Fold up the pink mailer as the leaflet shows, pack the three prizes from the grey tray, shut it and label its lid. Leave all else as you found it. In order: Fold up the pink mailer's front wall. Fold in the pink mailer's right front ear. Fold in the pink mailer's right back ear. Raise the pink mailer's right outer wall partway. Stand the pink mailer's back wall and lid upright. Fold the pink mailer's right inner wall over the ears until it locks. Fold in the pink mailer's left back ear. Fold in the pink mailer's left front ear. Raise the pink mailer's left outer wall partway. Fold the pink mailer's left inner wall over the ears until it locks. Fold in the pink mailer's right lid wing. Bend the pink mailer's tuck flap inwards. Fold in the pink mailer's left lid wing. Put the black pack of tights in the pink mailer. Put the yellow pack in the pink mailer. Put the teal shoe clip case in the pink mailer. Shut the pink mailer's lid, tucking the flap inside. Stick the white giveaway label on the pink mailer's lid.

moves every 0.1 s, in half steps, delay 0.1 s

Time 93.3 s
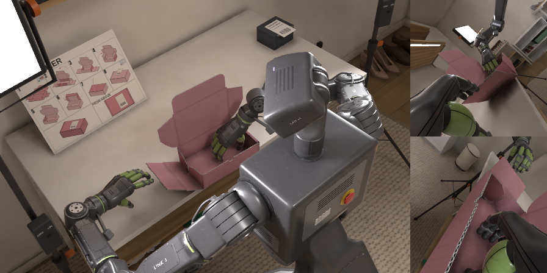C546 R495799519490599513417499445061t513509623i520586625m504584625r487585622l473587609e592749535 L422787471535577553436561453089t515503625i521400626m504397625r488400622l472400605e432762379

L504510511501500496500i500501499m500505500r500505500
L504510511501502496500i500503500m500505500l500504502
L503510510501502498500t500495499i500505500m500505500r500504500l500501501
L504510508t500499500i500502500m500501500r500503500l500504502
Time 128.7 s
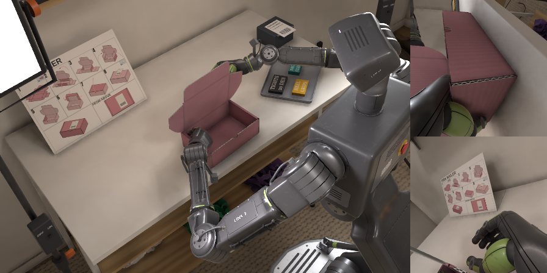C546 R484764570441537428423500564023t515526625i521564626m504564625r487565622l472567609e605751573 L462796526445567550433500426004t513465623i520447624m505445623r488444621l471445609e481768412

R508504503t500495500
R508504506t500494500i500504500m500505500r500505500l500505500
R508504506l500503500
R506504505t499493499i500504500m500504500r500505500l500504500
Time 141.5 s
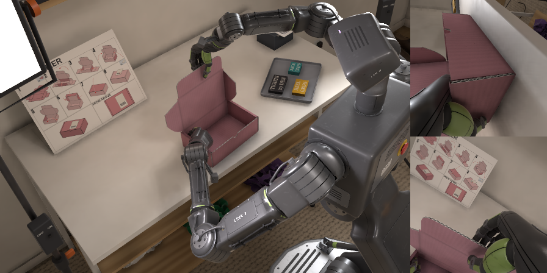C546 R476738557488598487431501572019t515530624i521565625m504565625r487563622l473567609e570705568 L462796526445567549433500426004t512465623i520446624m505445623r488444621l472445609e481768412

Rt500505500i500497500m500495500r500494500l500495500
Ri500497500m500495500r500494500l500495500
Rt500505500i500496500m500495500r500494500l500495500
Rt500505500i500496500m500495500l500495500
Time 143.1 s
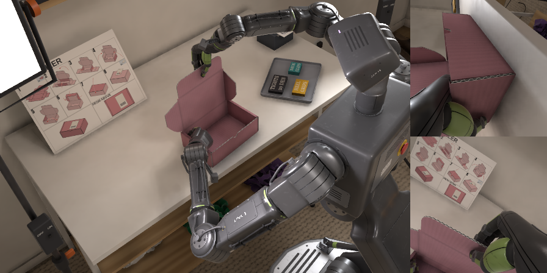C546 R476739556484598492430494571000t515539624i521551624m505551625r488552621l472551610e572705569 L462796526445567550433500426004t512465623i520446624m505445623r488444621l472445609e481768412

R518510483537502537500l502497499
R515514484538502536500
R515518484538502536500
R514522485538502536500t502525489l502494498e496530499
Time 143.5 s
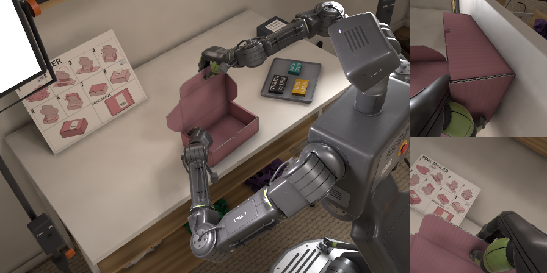C546 R479739553457588519437456564000t516540623i521552624m504551625r488552621l472553610e577708573 L462796526445567550433500426004t512465623i520446624m505445623r488444621l472445609e481768412

R512526487535502536500 Le504504498
R510530490535504536500
R508536493535504536500
R509546492537504535500
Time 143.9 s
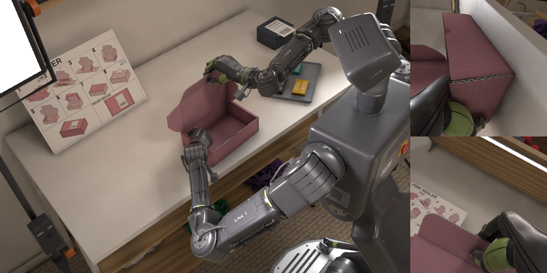C546 R482740551435565541454424546000t515540623i521552624m504551625r488552621l472553611e577714573 L462796526445568549433500426004t512465623i520446624m505445623r488444621l472445609e481768412

R509554492535504533500t501518493i499491497m501494497r500497499l502496499
R502550497521502523500t500506498i500497499m500497499r500499500l501498499
R498542503t500498500i500501500m500500499r500500499l500502500
R495534504t500497500i500503500m500502500r500502499l499505500
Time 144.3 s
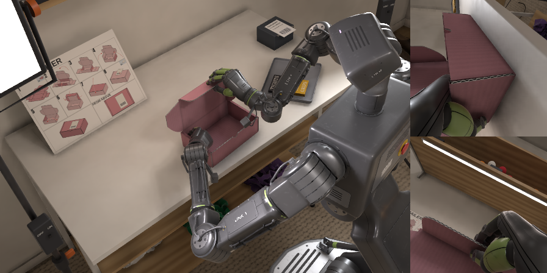C546 R483746549423536553475407526000t515539624i521553625m504553626r487553622l473552610e573726570 L462796526445567550433500426004t512465623i520446624m505445623r488444621l472445609e481768412

R494532505t501500500i500500499m500499500r500499499l500502500e492510494
R491532508t500499500i500501500m500499500r501500500l500503500
R490534510t500494500i500506500m500505499r500507500l501507500
R489540512t500491500i500510500m500509499r500509500l501509500
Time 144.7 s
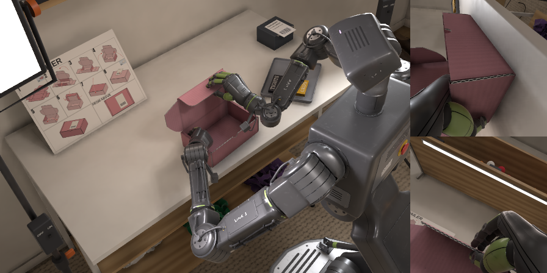C546 R483750549423535553475407526006t515536624i521556625m504558627r487558622l473556610e572728569 L462796526445567550433500426004t512465623i520446624m505445623r488443621l472445609e481768412

R489532512498502496500m501504498r501506499l500508499
R498492503495502494500i500508499m501502496r501504498l500505499
R509454492493502490500t500495500i500509499m501503496r501505498l499509499e507464510
R519450482493500490500t500494500i500511499m500505497r501507498l499509500e507458510
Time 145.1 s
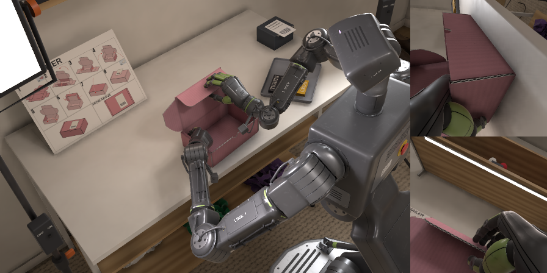C546 R482752550424537553474407527025t515528624i521567625m504569626r488568622l474565609e572729569 L462796526445567550433500426004t512465623i520446624m505445623r488444621l472445609e481768412

R526466475492500491500i500503501m500504500r500504500e507474508
R530474470490502490500i500498501m500500502r500500501e504482505
R527478470490502490500i500496501r499498501e499484502
R516488482i500497500
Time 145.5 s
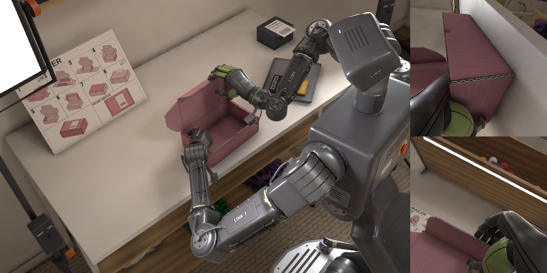C546 R488743544427546550467412533036t515522624i521574625m504573624r488574621l473574609e573722571 L462796526445567550433500426004t512465623i520446624m505445623r488444621l472445609e481768412

R504498495498500499500
hold
hold
R528504493491488476500t500493500i500507500m500507500r500507500l500507500 Lt506470487i500515494r500502499
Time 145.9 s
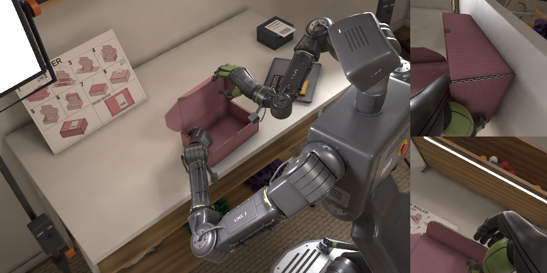C546 R490741542428549549465413536034t515522624i521571625m504572625r487572621l473574609e573721571 L462796526445567550433500426004t512465623i520446624m505445623r488444621l472445609e481768412

R555508483481474449500t500490500i500510500m500510500r500510500l500510500e570450537 Lt507467484i500517492m500505497r500503499e503504500
R563512482481468441500l500507500e584438535 Lm500506498
R555520483487464443500l500503500e586442529 Lt507466484i500518492
R534534495498456449500e585452520
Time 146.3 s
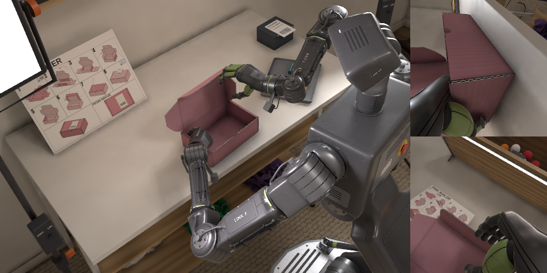C546 R500744538440573533436432536051t515514624i521580625m504581625r487581621l473583609e585713576 L462796526445567550433500426004t512464623i520447624m505445623r488444621l472445609e481768412

R515546506509448454500
R506554515512444457500
R502554514513442460500
R500556513514442461500
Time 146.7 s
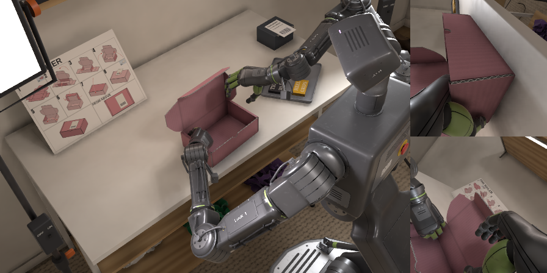C546 R506753538462591518408460505054t515512624i521581625m504582625r487582621l473584610e601704580 L462797526445568549433500426004t511464623i517446624m505445624r488444621l471445609e481768412

R499556512513444462500e477424478
R492554514510454473500
R485554514508464483500
R485558514506470485500
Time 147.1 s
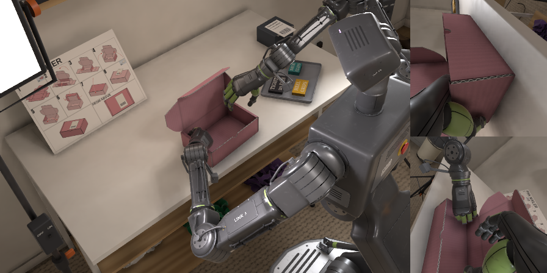C546 R506764540480597515408486464054t515512624i521581625m504582625r487582621l473584610e598690576 L462797526445568549433500426004t511464623i517446624m505445624r488444621l471445609e481768412

R480562517507472488500e443502483 L498520496t505480493i502511496m500503499r500502499l501502500
R471572519506472492500e465574514 L498514499t500498500i500501500m500501500r500501500l500501500
R470584520503470492500e480620527 L498510499t500502500i499498500m500498500r500498500l500498500
R479596519502478494500 L498502499t500503500i499496500m500496500r500496500l500497500
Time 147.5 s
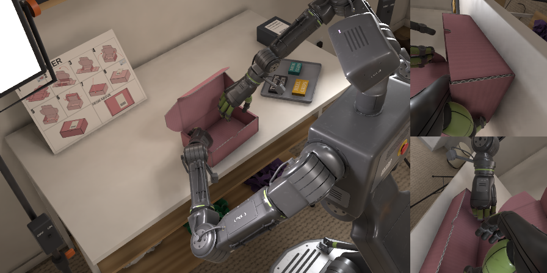C546 R502778544485598516417497444054t515512624i521581625m504582625r487582621l473584610e587693574 L462797526446568549433500426005t511465623i518446625m505444624r488444621l470444610e481768412

R488610509502488497500 L497492500t502508500i499489500m500491500r500492500l501488500
R496590499503494500500 L499490502t504513500i501486500m500487501r500490500l501484500
R501554498 L503494500t503503501i503493501m500496501r500496501l501493499
R504528501 L504478498491508486500t502509501i503489501m500489501r500488501l501490499
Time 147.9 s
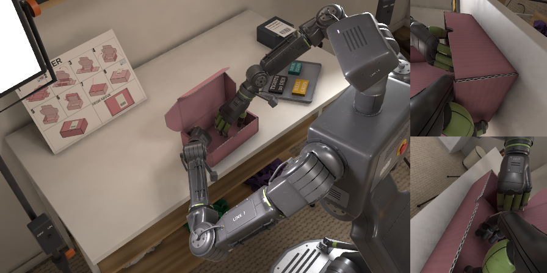C546 R498799547487598515424500435053t515512624i521580625m504582625r487582621l473584610e582714575 L462796526446569548433500426023t512474624i517436625m504435624r488436621l471433610e480768413

L504452495478518466500t501511500i502487500m500487500r500488501l501488500
Rt501500501i501503501 L501434486471508456500i501488500r500489500l501487500
L500432473466488455500t501506500i501494500r500493499
Ri502504501 L497436463464472458500
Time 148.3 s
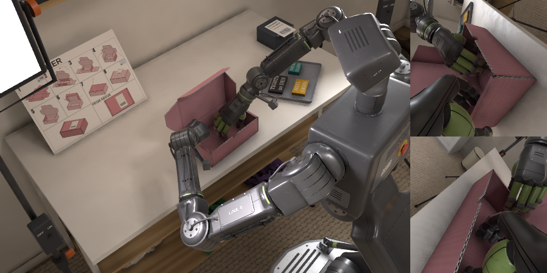C546 R497799546485598516424499435053t514512624i520579625m504582625r487582621l473584610e582715575 L464787524465584541429505430048t514485624i520422625m504421625r488423622l472419610e474760417

Ri502504501 L495440459464464461500r500498500
Rt502500500 L492448464468460459500
Ri501505501 L486458472474460458500
L477472481482460454500
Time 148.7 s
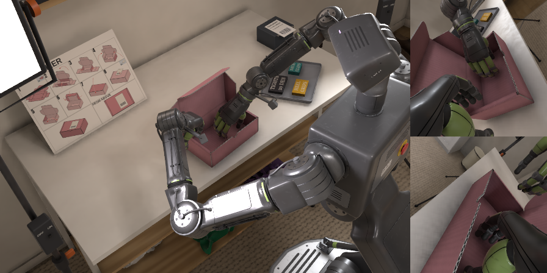C546 R497799546485598516424499435053t515512624i521579625m504582625r487582621l473584610e582714575 L464774514488599512450504413052t515487624i521420626m504420625r488419622l472417609e469751420

L473486490491460451500
Rt501500501i501506501 L470494493496460452500
L469496495496460452500
L469496495499460452500
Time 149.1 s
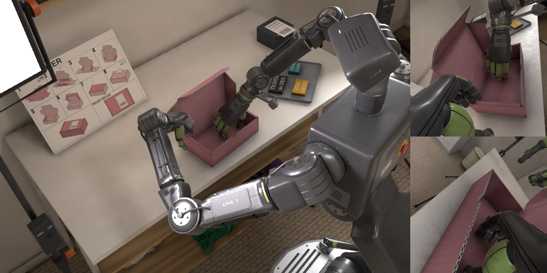C546 R497799547485598515424499435053t515512624i521579625m504582625r487582621l473584610e583715575 L460769510522597504481509402052t515487625i521420626m504420625r488419622l472417609e468749420

Ri501507501 L471496496499460452500
L470498493496460452500
L470498493497460453500
Ri502508501 L475500494499466457500
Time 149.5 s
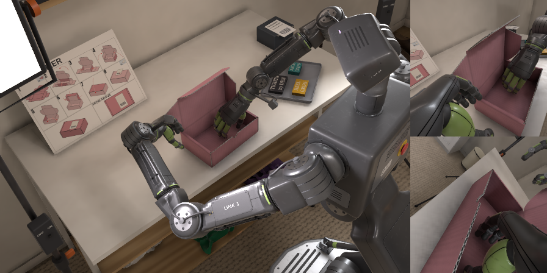C546 R498799547485598516424499435053t515513625i521580625m504582625r487582621l473584610e582715575 L454767509554583515515508401052t515487625i521420626m504420625r488419622l472417609e469751418

L481500496498472466500
L490502497498482479500
Ri501509500 L496502499
hold
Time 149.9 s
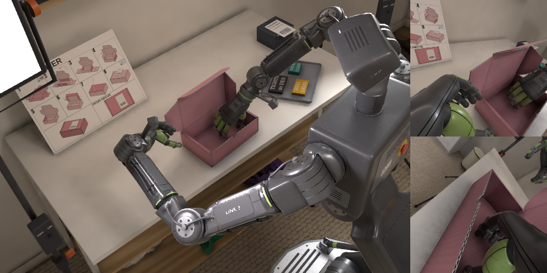C546 R498798547485598515424498435053t515513625i521580626m504582625r487582621l473584610e583715575 L451765509569567527537500407052t515487625i521420626m504420625r488419622l472417609e470753416

Rt501499499
Ri501510500
hold
hold
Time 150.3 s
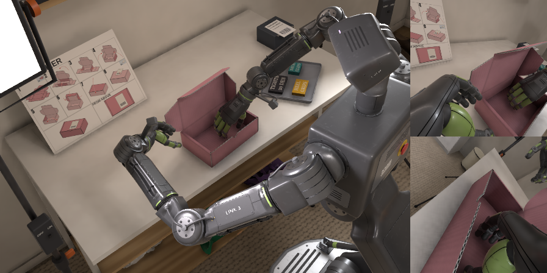C546 R498799547485598515424498435053t515513624i521580625m504582625r487582621l473584610e583715575 L451765508569567528537500407052t515487625i521420626m504420625r488419622l472417609e470753415

Rt502498500 L498504503
hold
Rt502498501i502510500
Ri502511500
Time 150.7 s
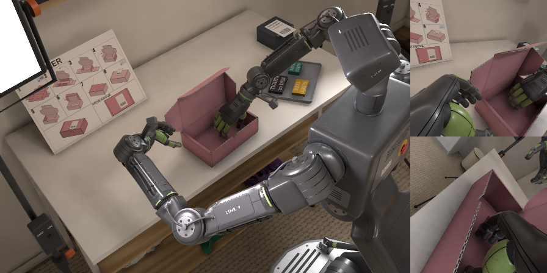C546 R498799547485598515424498435053t515513624i521580625m504582625r487582621l473584610e583715576 L451766509569567527537500407052t515487625i521420626m504420625r488419622l472417609e470753416

hold
Rt502498501 L486502509502494494500
R506530499i502511501 L449502535510478483500e499498529
R506532499 L416502560519462472500
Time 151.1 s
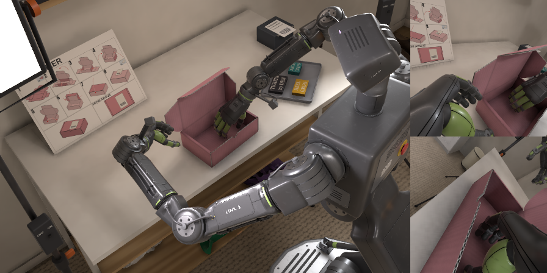C546 R498799547485598516424499435053t515513624i521581625m504582625r487582621l473584610e583715575 L448765510570564531540501409052t515487625i521420626m504420625r488419622l472417609e470753417

L402504569521456465500
R507534500i501512500 L421506573518460469500
Rt501498500i501513500 L480506580514472478500
L532504568508484489500t500501500i500499500m500499501r500499500
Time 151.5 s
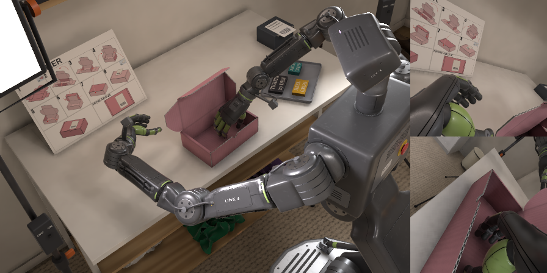C546 R497799547485598515424498435053t515513624i521580625m504582625r487582621l473584610e583715575 L431764526569541559565500424052t515487625i521420626m504419625r488419622l472417609e471753431

L545504521504492495500
Rt501497501i501513500 L539506474
Ri501513500 L538510459e510524430
Rt502497501 L544512468
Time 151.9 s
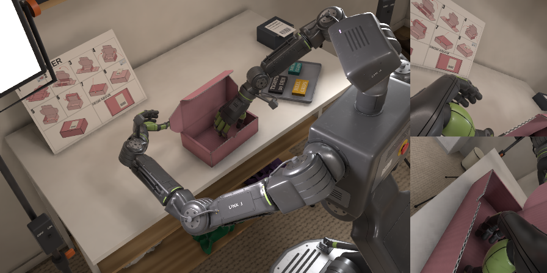C546 R498799547485598515424498435053t515513624i521580625m504582625r487582621l473584610e583715575 L440765529567537564569500428052t515486624i521419626m504418626r488418622l472417609e474759427

Ri502513500 L551512485t499504500
L553510502t499505500
L549504521t499506500
Rt501500500i500504500 L541498538500500500500t499500500i500501500m500501500r500502500l500502500
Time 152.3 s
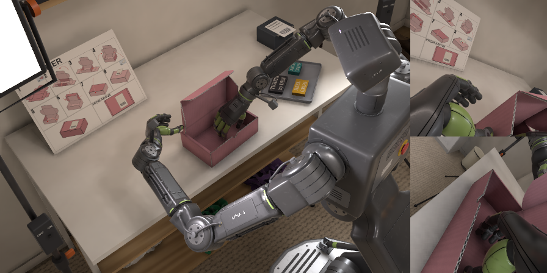C546 R497799546485598516424499436056t515512625i521585626m504582625r487582621l473584610e582714575 L452766527567537564569500427052t515486624i521419626m504418626r488418622l472417609e477764417

Rt501505499i500497500m500498500 L531496543t501493499i500503499m500502499
Rt501511499i500492500m500497500 L520496537t501485499i500506499m500504499r500504500l500504500
Rt502515499i500490500m500496500 L514500525t502477496i500511499m500506499
Rt502514499 L508502513t502479496i500510499m500506499r500505500l500504500
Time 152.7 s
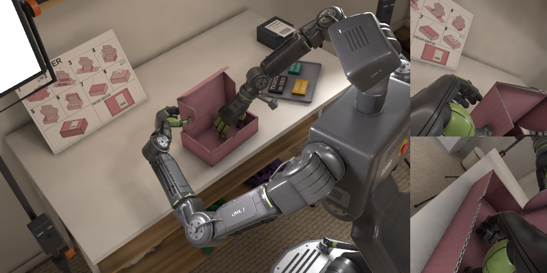C546 R497799546485598516424499435056t514512624i521585625m504580625r487582621l473584610e582715575 L457764534567537564569500427041t515479624i521424625m504421625r488421622l472420609e477764420

Rt502512499i500491500m500499500 L506502509t502482495i500510498m500507499r500507500l500506500
Rt502507500m500501500 L506502509t501497500i500503500m500503500
Rt502502500i500494500m500502500 L507502510t500501501i500503500m500503500r500507500l500507500
Rt502500500 L507502510t500501501i500504500m500502500
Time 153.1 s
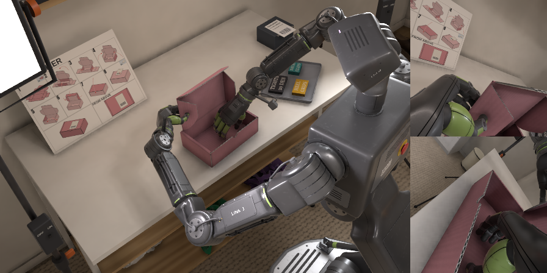C546 R497799546485598515424498435048t513518624i520584625m504578625r487582621l473584610e582715575 L458764535567537564569500428020t516464621i521431624m505428624r488428622l472426609e477764421

Rt502498500i501496500 L508502513t500505502i500500501m500501501
Rt502497501m500501500 L508502513t500503501i500500501m500502500r500503500l500503500
L506502512i500501500
Rt502497501 L504502511t501499500r500503500l500502500
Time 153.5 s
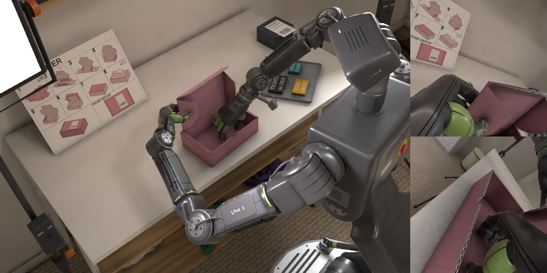C546 R497799546485598515424498435049t513518623i520583625m504580625r487582621l473584610e582715575 L459764537567537564569500427022t514468622i521432625m505430625r488433622l472431609e478764423

Rt502496501i500497501 L504502511
L504504511i500501500l500501500
Rm500501500 L504504511
L503504510m500501500
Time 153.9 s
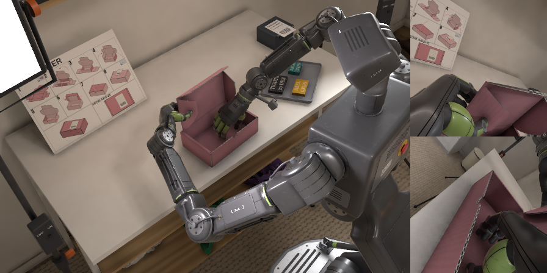C546 R497799546485598515424498435049t513518624i520583625m504580625r487582621l473584610e582715575 L460764538567537564569500427020t514468623i521433625m505431624r488435622l472433609e478764424

L503504510i500501500
Ll500501500
L504504508t501498500r500501500
L503504510
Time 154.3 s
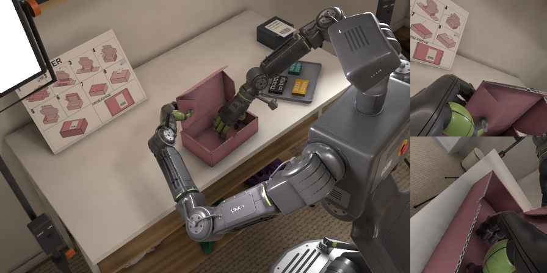C546 R497799546484598515424498435049t513518624i520583625m504581625r487582621l473584610e582715575 L460764539567537564569500427020t515468623i520434625m505432624r488436622l472434609e478764425

Li500501500m500501500
Lt501497500i500502500
Lt501496499m500502500r500501500l500501500
Lt501495499i500503499
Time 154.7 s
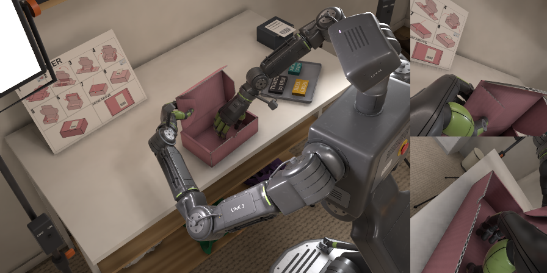C546 R497799546484598515424498435049t513518624i520583625m504581625r487582621l473584610e582715575 L461764540567537564569500427018t515466623i520435625m505433624r488436622l472434609e478764425

Lt501494499i500504499m500503500r500502500l501502500
Lt501493499i500505499
Lt501492498i500505499m500503500
L499502502t501491498i500506499m500503500r500502500l500502500
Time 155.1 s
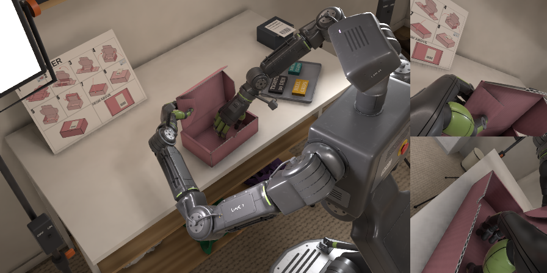C546 R497799546484598515424498435049t513518624i520583625m504581625r487582621l473584610e582715575 L461764540567537564569500427012t515463623i521437625m505436624r488438622l473436609e478764426

Lt501491497i500507498m500503499r500503500
Lt501490497i500507498m500503499l500502500
Lt501490496i500508498m500503499r500503500l500502500
Lt501490496r500504499
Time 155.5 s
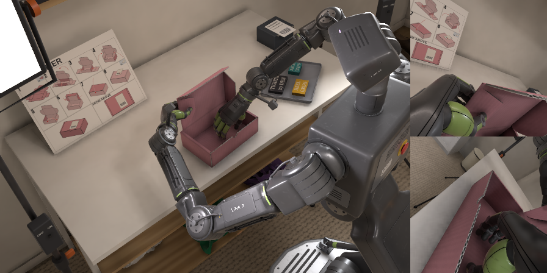C546 R497799546484598515424498435049t513518624i520583625m504581625r487582621l473584610e582715575 L461764540567537564569500427004t515459622i521440624m505439624r487440622l473439609e478764426

Lt501489496i500508498m500503500r500504498l500502500
Lt501487495i499509497m500504499r500505498
Lt501485494i499510497r501504499
Lt502484493i499510496m500504498l500501500
Lt502483493i500511496
Lt502482492i500512496m500505499r500505498l500501500
Lt502480492
Lt502479490i500513495m500506498l500501500
L498504499t503477490i499514495l500502500
L500504497t502485494i499510497m500504498r501503499l500501500
L498504496t500496499i500502500m500501500r500501500l500500499
L496504495t500501500i500499500m500499500r500499500l500498500
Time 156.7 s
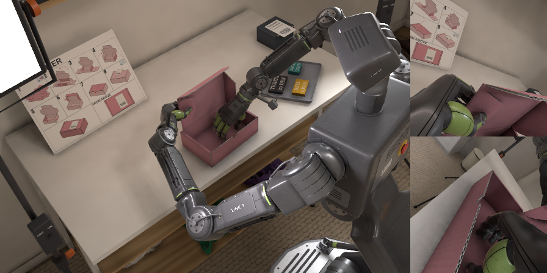C546 R497799546484598515424498435049t513518624i520583625m504581625r487582621l473584610e582715575 L461764540567537564569501427003t515459623i520441625m504441624r487441622l472442610e478764425

L496504495t500502500i500498500m500498500r500498500l500498500
L496504495t500499499i500500499m500500499r500500499l500499500
L498504496t500500499i500499499m500499499r500499499l500498500
L498504496t500506500i500495500m500494500r500492499l500492500
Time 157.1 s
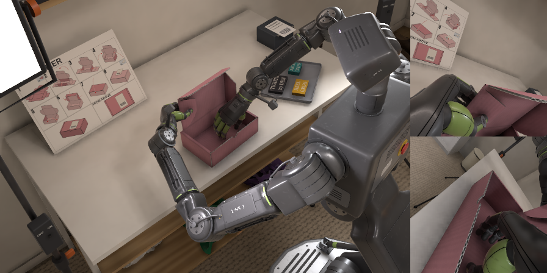C546 R497799546484598515424498435049t513518624i520583625m504581625r487582621l473584610e582715575 L461764539567537564569500427009t515463623i521439625m504439625r487439622l472439609e478765424

L496504495t500509500i500493500m500493500r500494499l500491500
L496502495t500512500i500491500m500492500r500492500l500491500
L495504496t500510500i500496500m500497500r500497500
L495504496t500511501i500497501m500497501r500496500l500496500
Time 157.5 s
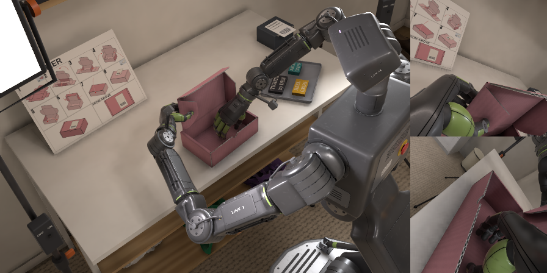C546 R497799546484598515424498435049t513518624i520583625m504581625r487582621l473584610e582715575 L460764537567537564569500428026t515472623i521432625m504431625r487432621l472430609e478764423

L495504494t500508501
L495504494t500508500i500497500m500496500r500496500l500496500
L494504495t500505500m500497500
L492504494t500505500i500495500m500496500r500495500l500495500
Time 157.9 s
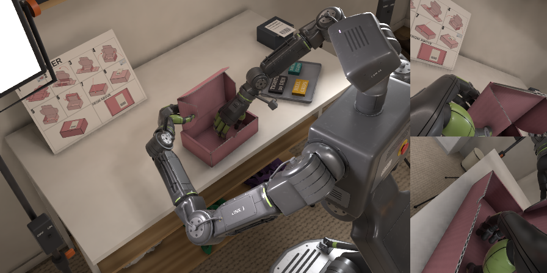C546 R497799546484598515424498435049t513518624i520583625m504581625r487582621l473584610e582715575 L459764536567537564569500427040t515484624i521428626m504428625r487428621l473426610e478764422

L490504493m500497500
L487504490i500495500m500495500r500495500l500495500
L486504489t500499500
L480504487t500499500i500496500m500496500r500496500l500496500
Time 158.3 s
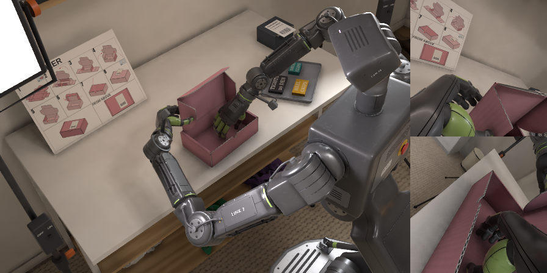C546 R497799546484598515424498435049t513518624i520583625m504581625r487582621l473584610e582715575 L457764534567537564569500427050t515488624i521423626m504423625r487422621l473420610e477764421

L466502482
L449502482m500498500
L428502489
L427504498
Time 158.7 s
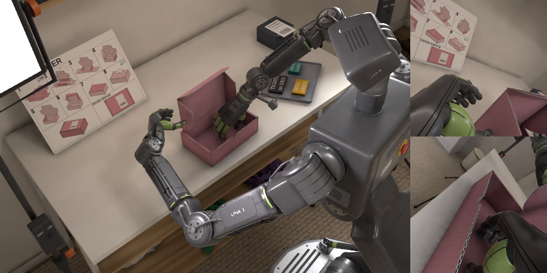C546 R497799546484598515424498435049t513518624i520583625m504581625r487582621l473584610e582715575 L449764530567537564569500428053t515487624i521419626m504419625r487419621l473416610e476763421

L456502502
hold
hold
hold
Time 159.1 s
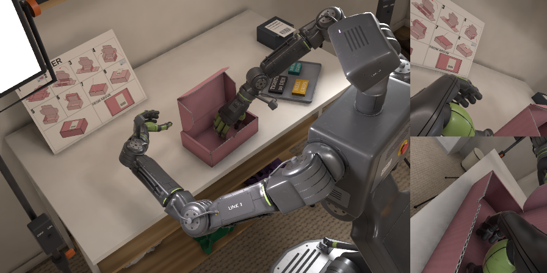C546 R497799546485598515424498435049t513518624i520583625m504581625r487582621l473584610e582715575 L439764529567537564569500427053t515487624i521419626m504419625r487419621l473416610e474759426

hold
hold
L498506503
hold
hold
